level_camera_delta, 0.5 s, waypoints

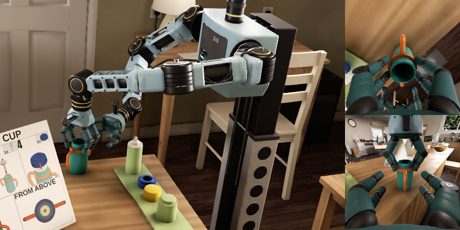R -153 872 1624, -44 10 -89, -90 0 44, 75, tips 19 -45 131, 19 46 131, -19 46 131, -19 -46 131. L -201 868 1544, 0 100 0, -89 0 45, 47, tips 19 31 131, 19 -32 131, -19 -33 131, -19 33 131. Base. Camera 965, 5 43 90, 99 -12 0

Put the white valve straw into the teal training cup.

R492525501500500500501t500500499i500500500m500500500r500500500 L534445509500500500514t500507500i500493500m500494500r500506500 B500500500
